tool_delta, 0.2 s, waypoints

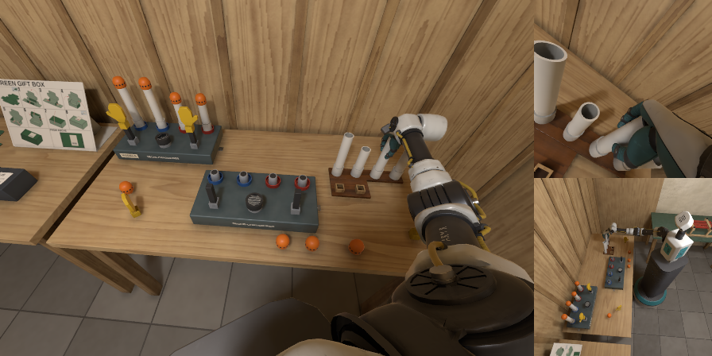R 451 580 643, 0 100 3, 9 -3 100, 27, tips 15 26 124, 21 67 125, 4 69 125, -12 63 122, -28 65 109. Base. Head -25 48. Camera 721, 0 75 66, 100 0 0

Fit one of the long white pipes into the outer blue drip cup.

R500501478500500500485t503523493i499486496m500492497r500498500l500499500 B500500500
